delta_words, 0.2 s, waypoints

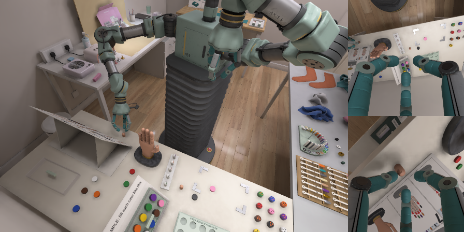R -248 783 615, 4 87 -49, -4 -49 -87, 33, tips 0 -25 146, 21 12 147, -21 12 147. L 153 305 475, 0 100 0, 100 0 -8, 27, tips 0 22 147, 19 -11 147, -19 -11 146. Base. Camera 844, 4 73 68, 100 -6 0

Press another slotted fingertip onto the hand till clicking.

R up 1 tipaway 0t500500501i500500500m500500500 L right 0 ccw 1 open 1t500500500i500500500m500500500 B500500500
